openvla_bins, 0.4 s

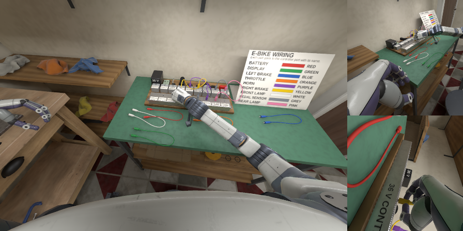R 42 -129 693, 18 -43 88, -96 -29 6, 1, tips 15 35 106, 19 56 107, 6 45 63, -10 43 56, -22 42 51. L -495 28 428, 50 69 52, -61 71 -36, 24, tips 15 -28 124, 21 -66 125, 4 -66 125, -12 -67 122, -27 -69 109. Base. Camera 538, 0 -62 -79

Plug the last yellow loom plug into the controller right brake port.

128 129 129 128 128 128 0 128 128 128 128 128 128 128 128 128 128 128 128 128 128 128 128 128 128 128 128 128 62 128 128 128 128 128 128 128 128 128 128 128 128 128 128 128 128 128 128
